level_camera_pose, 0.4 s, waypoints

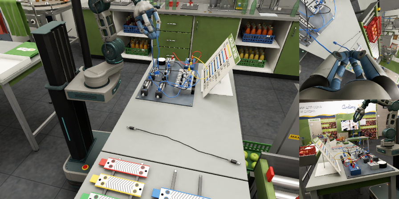R 18 331 988, 39 76 -52, -25 -46 -85, 1, tips 0 -9 161, 11 0 161, 0 11 160, -11 0 160. Base. Camera 1584, 0 59 81, 100 1 0
R504583497539576448475454415001t500500500i500500500m500500500r500500500 B500500500

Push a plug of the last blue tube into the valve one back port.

R505583497539576448475454415000t500511495i486500493m500487493r512500494
